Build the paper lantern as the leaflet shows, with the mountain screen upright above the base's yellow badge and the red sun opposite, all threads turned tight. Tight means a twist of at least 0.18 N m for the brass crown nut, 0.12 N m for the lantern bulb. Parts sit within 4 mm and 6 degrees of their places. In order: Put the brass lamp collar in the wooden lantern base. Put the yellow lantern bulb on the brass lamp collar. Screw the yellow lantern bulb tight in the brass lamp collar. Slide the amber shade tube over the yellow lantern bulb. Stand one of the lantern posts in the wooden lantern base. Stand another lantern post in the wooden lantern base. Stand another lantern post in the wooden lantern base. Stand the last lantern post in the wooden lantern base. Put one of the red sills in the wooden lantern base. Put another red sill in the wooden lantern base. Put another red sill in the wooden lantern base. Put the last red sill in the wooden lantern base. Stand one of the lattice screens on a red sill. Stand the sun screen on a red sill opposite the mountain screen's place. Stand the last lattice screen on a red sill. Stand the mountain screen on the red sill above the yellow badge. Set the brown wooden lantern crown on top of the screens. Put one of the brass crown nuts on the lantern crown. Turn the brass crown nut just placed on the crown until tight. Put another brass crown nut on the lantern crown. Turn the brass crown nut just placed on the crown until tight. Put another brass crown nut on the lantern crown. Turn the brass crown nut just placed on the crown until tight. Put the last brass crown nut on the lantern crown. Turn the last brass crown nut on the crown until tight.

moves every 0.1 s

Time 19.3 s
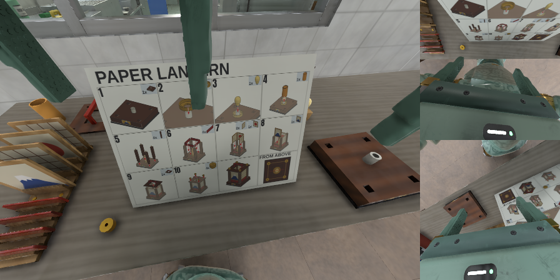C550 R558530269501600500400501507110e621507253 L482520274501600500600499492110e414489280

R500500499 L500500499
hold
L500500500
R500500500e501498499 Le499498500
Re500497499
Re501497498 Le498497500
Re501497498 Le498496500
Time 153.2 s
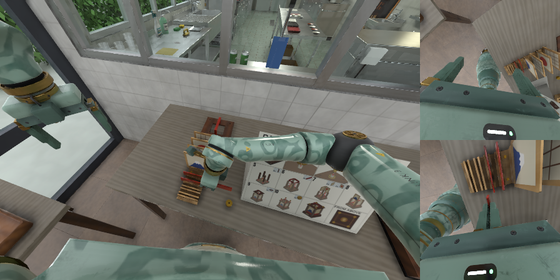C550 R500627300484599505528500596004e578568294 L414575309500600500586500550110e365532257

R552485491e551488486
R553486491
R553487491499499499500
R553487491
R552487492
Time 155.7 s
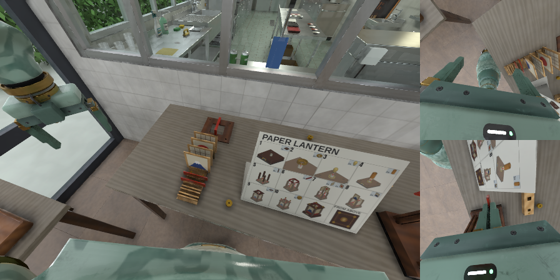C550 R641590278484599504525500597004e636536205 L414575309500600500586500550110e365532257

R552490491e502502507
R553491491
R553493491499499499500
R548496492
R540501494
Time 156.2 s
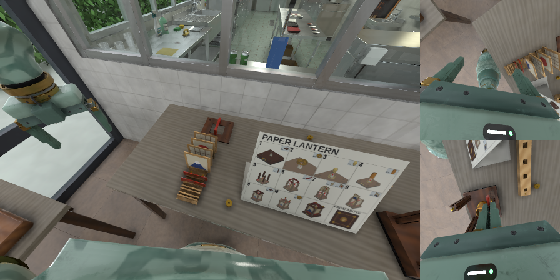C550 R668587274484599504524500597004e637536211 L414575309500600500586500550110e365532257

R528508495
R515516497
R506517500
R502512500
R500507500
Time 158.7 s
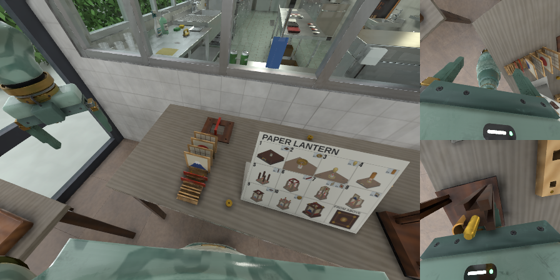C550 R675632272485599504525500597004e638544223 L414575309500600500586500550110e365532257

R500528500
R500520500
R500513500
R500508499
hold
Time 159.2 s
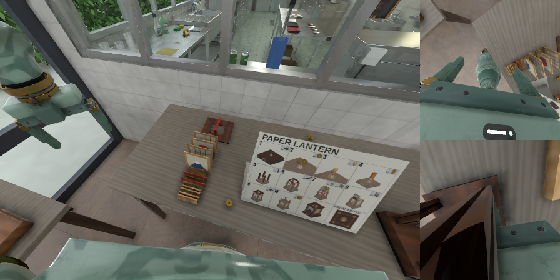C550 R675640273485599504525500597004e638548229 L414575309500600500586500550110e366532257

R500503499
hold
hold
R501500500500500500500
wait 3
R499500500500500500515
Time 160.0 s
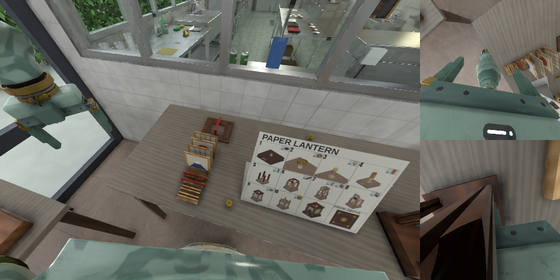C550 R675640273485599504525500597004e638549229 L414575309500600500586500550110e365532257

hold
R500500500
hold
hold
R500492499500499500500
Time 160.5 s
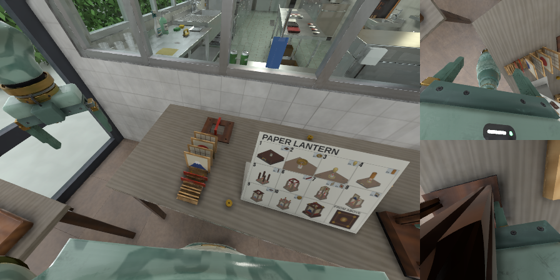C550 R675640273485599504525500597019e638549229 L414575309500600500586500550110e365532257

R499481499
R499467499
R500455500
R500448500
R499446500
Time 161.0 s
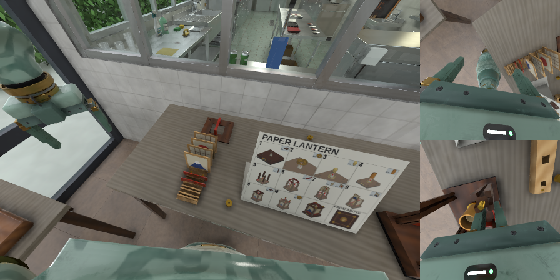C550 R675618272485599504524499597019e638541219 L414575309500600500586500550110e365532257

R498447500
R496449501
R487459503
R475471505
R463483508500501501500
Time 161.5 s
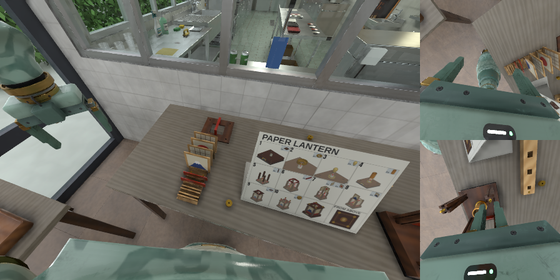C550 R667596274486599504524499597019e637535211 L414575309500600500586500550110e365532257

R453492511e497499485
R447497512
R445500512
R445501512
R445502512
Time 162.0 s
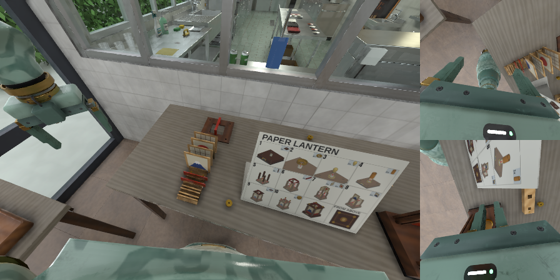C550 R639595280486599504525500597019e636535206 L414575309500600500586500550110e365532257

R445504512
R445505512
R445506512
R445508512500501501500
R445509512
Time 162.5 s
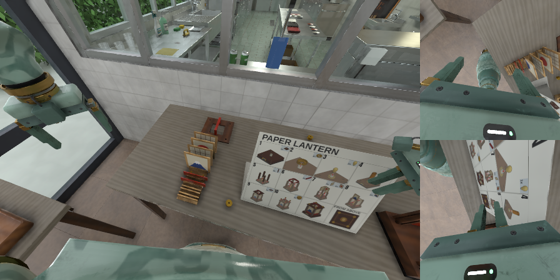C550 R612598285486599504526500597019e637537213 L414575309500600500586500550110e365532257

R445508512
R446508512501500501500
R445508511
R445508511e497514545
R446508511500500501500
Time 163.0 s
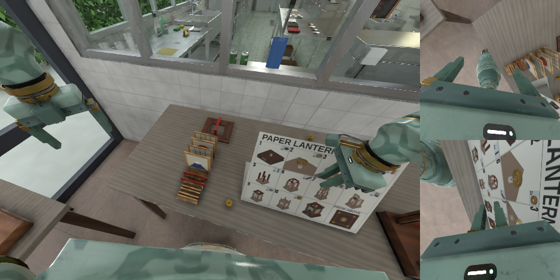C550 R582603291486599504526500597019e637544234 L414575309500600500586500550110e365532257

R446507512
R446508511
R446508510
R446508510500501501500
R446508511
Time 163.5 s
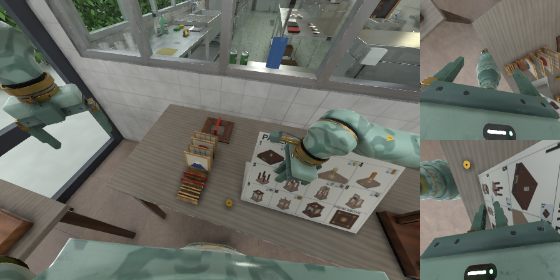C550 R550607297486599504527500596019e626553263 L414575309500600500586500550110e365532257

R446509511
R447511510
R448513510501500501500
R449515510
R450516511
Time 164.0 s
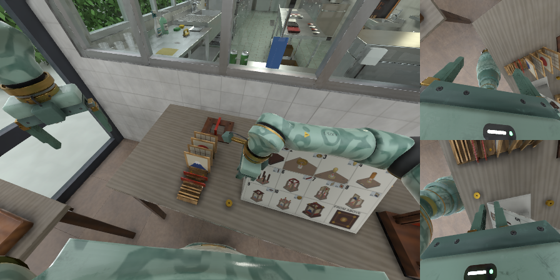C550 R521615303485599504527500596019e603562285 L414575309500600500586500550110e365532257

R449517511
R449516511
R449516510
R449516511
R450516511
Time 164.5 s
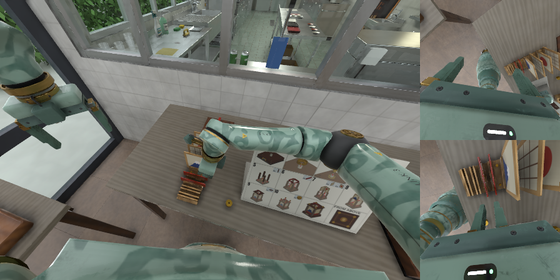C550 R493624308485599504527500596019e575568295 L414575309500600500586500550110e366532257

R450517511500501501500
R454518510
R461519509
R474521506501500500500
R487523503e484506496
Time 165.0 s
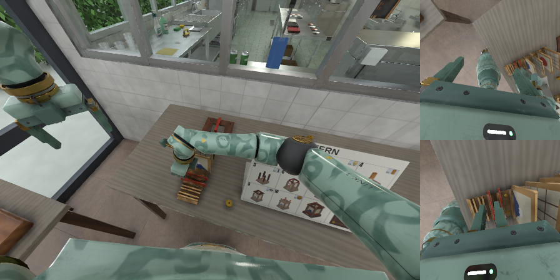C550 R472634312486599504528500596019e551573294 L414575309500600500586500550110e366532257

R497519502e495504497
R500512502e499504498
R501507501
R501504500
hold
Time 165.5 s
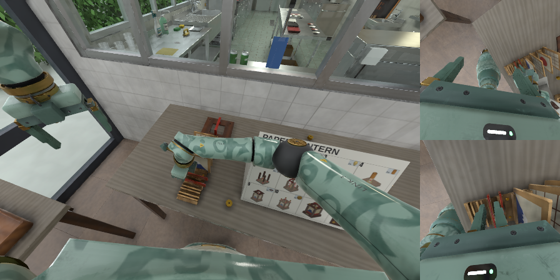C550 R472639312485599504528500596019e549574293 L414575309500600500586500550110e366532257

hold
hold
hold
R501508498
R502515497
R502516498
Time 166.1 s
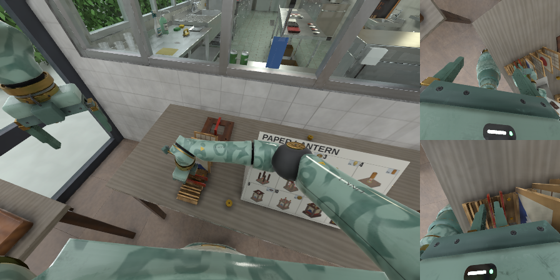C550 R472643312485599504528500596019e549576292 L414575309500600500586500550110e366532257

R501512499
R500508499
R500505499
hold
R500501500
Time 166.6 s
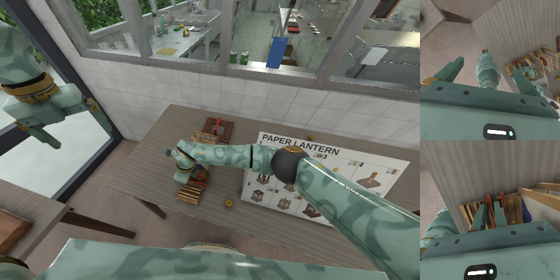C550 R472647312485599504528500596019e549578291 L414575309500600500586500550110e365532257

hold
hold
hold
R500499499500500500481
hold
hold
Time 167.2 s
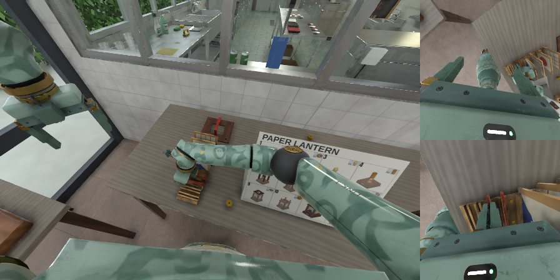C550 R472647312485599504528500596004e549578291 L414575309500600500586500550110e366532257

R501500500
R501493500
R501481500
R505472500
R513467498
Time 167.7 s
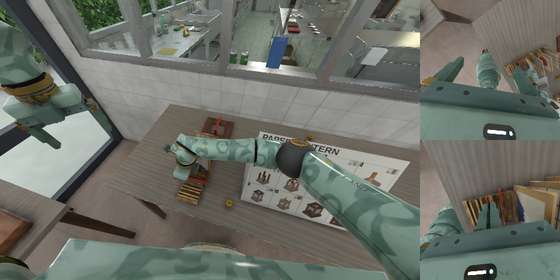C550 R474638312485599505528500596004e551575293 L414575309500600500586500550110e366532257

R525466497
R537467496
R544469495
R546470495e547485500
R546470494
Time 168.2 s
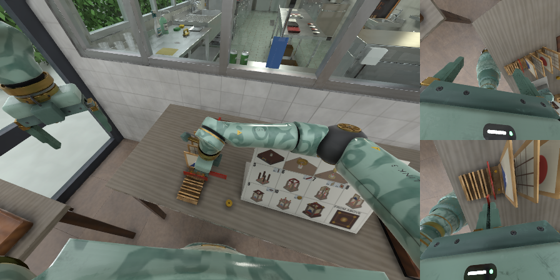C550 R495621310485599505528500596004e573565297 L414575309500600500586500550110e365532257

R546470493
R547474492499499500500
R550479491
R552484491
R553488489
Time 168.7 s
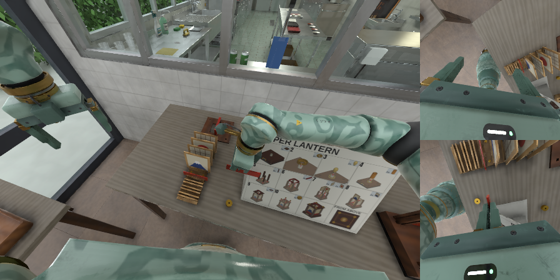C550 R522609305484599505527500596004e599556290 L414575309500600500586500550110e365532257

R553490488
R554491487500500499500
R554492487
R554492486
R553492484
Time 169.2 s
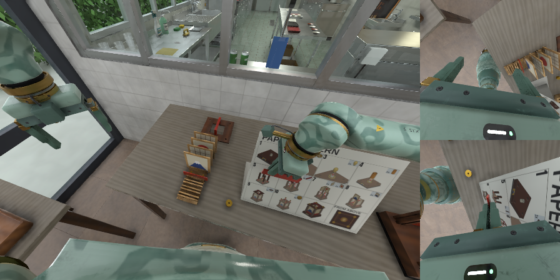C550 R550604298484599505527499596004e623550269 L414575309500600500586500550110e365532257

R554492483499499499500
R553492483
R553492482
R552492481
R552492480
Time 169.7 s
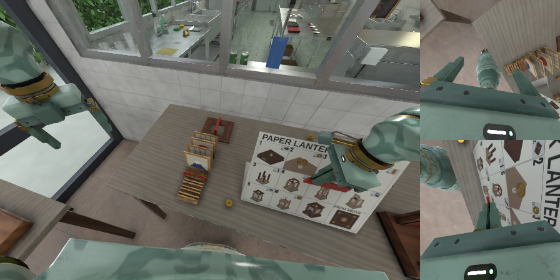C550 R576600290484599505526500596004e637543238 L414575309500600500586500550110e365532257

R552492479
R552492479
R551492478
R551492476
R551492475500499499500
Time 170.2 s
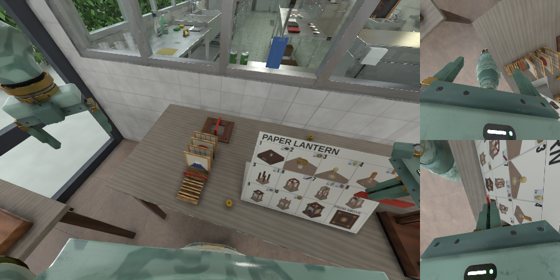C550 R606595277484599505526500597004e637537208 L414575309500600500586500550110e365532257

R550492475e489492462
R549491474499500499500e489494467
R549491473e489494472
R548492472e490493478
R547493472
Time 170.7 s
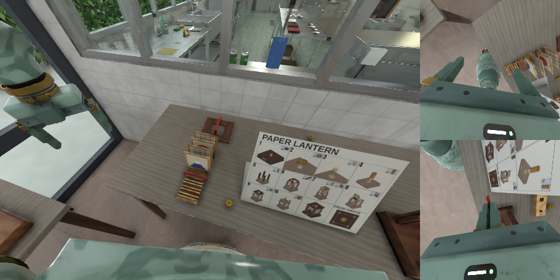C550 R632591264484599505526500597004e631534191 L414575309500600500586500550110e365532257

R548492471
R547492470499499499500
R546492470e494492492
R546492469e496494495
R542494470e498494498
